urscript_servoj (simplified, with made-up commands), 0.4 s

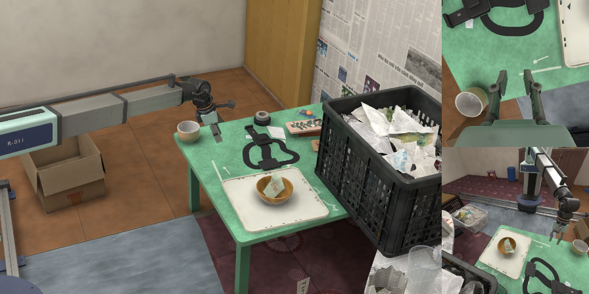R joints -23 80 210 219 -9 -62 -136, 931 342 117, 34 -1 -94, -28 -96 -9, 33. Torso joints 398. Camera 270 -1263 1265, 32 76 -57, 93 -38 1
servoj([-0.4055, 1.3926, 0.210, 0.219, -0.1647, -1.0849, -2.3818])
rq_move(168)
set_torso([0.398])

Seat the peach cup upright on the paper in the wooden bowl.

servoj([-0.5031, 1.3779, 0.200, 0.209, -0.1760, -0.9869, -2.6072])
rq_move(160)
